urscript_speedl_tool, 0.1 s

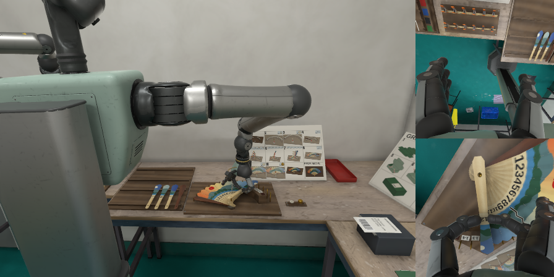R 124 575 900, -3 100 4, -67 -5 74, 9, tips 0 -15 129, 23 93 137, 0 12 130, -23 94 136. L -658 216 995, 0 100 -1, 100 0 -10, 126, tips 0 76 145, 23 -74 147, 0 -74 147, -23 -74 147. Base. Camera 632, -2 33 94, 100 5 0

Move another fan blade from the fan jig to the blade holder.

speedl(in_tool([0.086, 0.099, -0.053, -0.01, 0.01, -0.22]), a=5) # right
rq_move(255) # right
set_thumb([0.000, 0.000, 0.000]) # right
set_index([0.000, -0.021, 0.010]) # right
set_middle([0.000, 0.000, 0.000]) # right
set_ring([0.000, 0.012, -0.011]) # right
speedl(in_tool([-0.003, 0.004, -0.002, 0.00, 0.00, 0.00]), a=5) # left
rq_move(0) # left
set_thumb([0.000, 0.000, 0.000]) # left
set_index([0.000, 0.000, 0.000]) # left
set_middle([0.000, 0.000, 0.000]) # left
set_ring([0.000, 0.000, 0.000]) # left
set_base([0.000, 0.000, 0.00])
